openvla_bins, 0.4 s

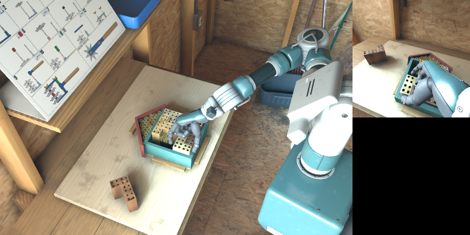R 21 89 1218, -19 91 37, -92 -29 27, 45, tips 15 5 124, 15 88 125, 7 44 74, -10 40 65, -21 39 59. Base. Camera 1077, -1 -66 -75

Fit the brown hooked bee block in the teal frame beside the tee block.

128 106 102 128 128 128 119 128 128 128 128 128 128 128 128 128 128 128 128 128 128 128 128 128 128
